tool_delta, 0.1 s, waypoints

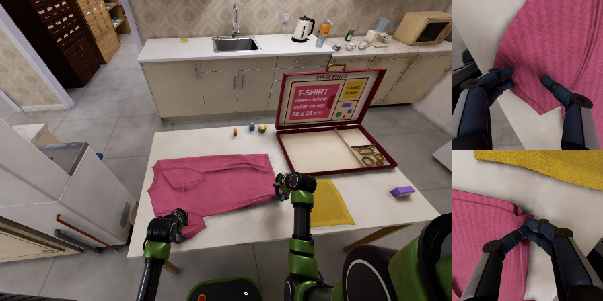R 257 802 408, 0 100 0, 38 0 -92, 0, tips 0 -5 145, 12 6 147, -12 4 146. L -193 829 253, 0 100 0, 20 0 98, 45, tips 0 31 145, 12 -30 147, -12 -31 147. Base. Head -6 49. Camera 847, 0 75 66, 100 0 0

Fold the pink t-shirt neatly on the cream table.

R500499500501501500500t500528481i500476487m500479488 L500504502500500500492t500495500i500505500m500505500 B501500500
